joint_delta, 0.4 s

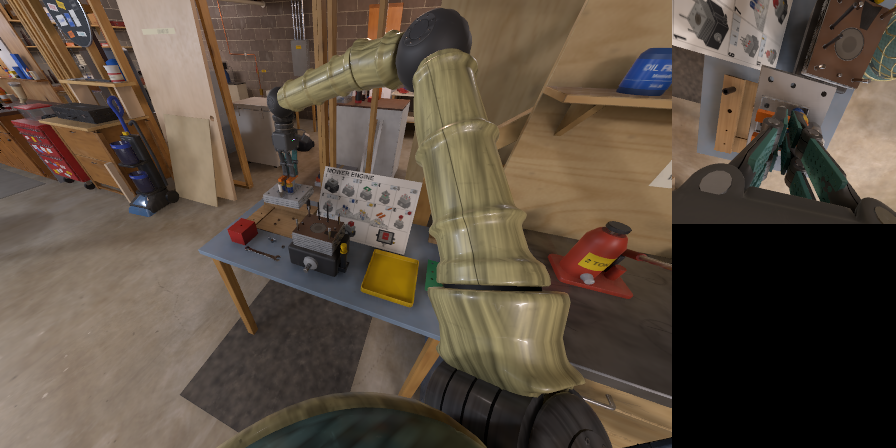R joints 134 26 27 74 -38 -72 -19, 887 -321 318, -1 0 -100, -58 82 1, 5. Torso joints 601. Base. Head -32 38. Camera 125 -47 682, 67 -42 -62, -53 -85 0

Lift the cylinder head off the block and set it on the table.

R439493495490499562496495 B500500500 E501500
